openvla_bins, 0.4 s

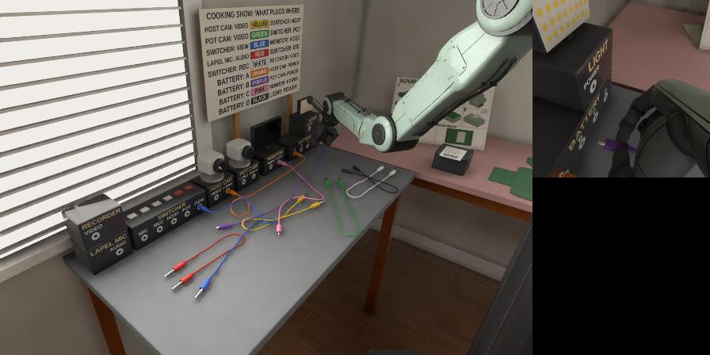R 200 -135 1418, -47 70 54, 62 -18 77, 0, tips 21 41 129, 27 66 130, 8 54 75, -14 52 67. Base. Camera 635, 1 -88 -48

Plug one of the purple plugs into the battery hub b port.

128 157 144 128 128 128 0 128 128 128 128 128 128 128 128 128 128 128 128 128 128 128
